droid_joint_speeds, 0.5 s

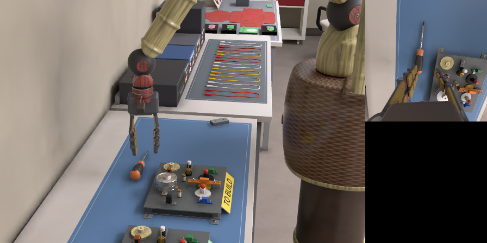R joints -29 38 36 71 1 34 97, 585 311 106, -1 0 -100, -93 -36 1, 52. Torso joints 433. Base. Camera -22 1661 847, 31 -86 -41, -94 -34 0

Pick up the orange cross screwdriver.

[0.04, 0.20, -0.04, -0.17, 0.01, 0.00, 0.22, 0.60, 0.000, 0.000, 0.000, 0.000]
